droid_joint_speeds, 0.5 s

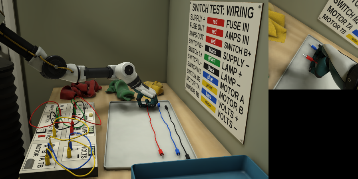R joints 42 18 44 -4 -51 38, 621 -464 1, 5 6 -100, 74 -67 0, 2, tips 18 34 106, 18 58 108, 7 44 74, -10 40 66, -22 39 59. Torso joints 348. Base. Camera -280 -1316 503, 66 69 -31, 72 -69 0

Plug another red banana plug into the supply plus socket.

[0.00, 0.00, 0.00, 0.00, 0.00, 0.00, 1.00, 0.001, 0.007, -0.004, 0.002, -0.008, -0.004, 0.000, 0.000, -0.004, 0.000, 0.000, -0.004, 0.000, 0.000, -0.003, 0.000, 0.000, 0.000, 0.000]
